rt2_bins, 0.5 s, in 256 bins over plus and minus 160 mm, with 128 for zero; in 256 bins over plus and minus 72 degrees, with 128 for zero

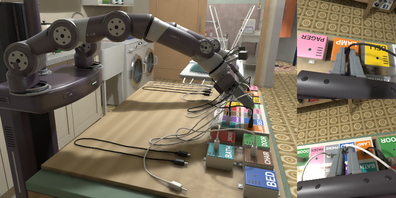R 757 -14 109, 71 2 -71, 4 -100 1, 12. L 760 314 78, 71 -3 -70, -4 -100 1, 12. Base. Camera 701 -860 390, -30 90 -32, 95 32 0

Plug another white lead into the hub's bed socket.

0 128 128 106 128 128 128 254 128 128 128 128 128 128 255 128 128 128
